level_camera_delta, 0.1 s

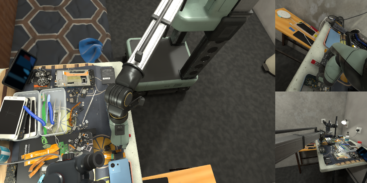R 41 737 140, -1 100 9, 10 9 -99, 0, tips 18 36 105, 19 56 107, 6 43 70, -10 40 62. Camera 725, 13 90 42, 99 -14 0

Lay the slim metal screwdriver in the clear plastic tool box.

R499469501500500500501t500502499i500498499m500500497r500500497
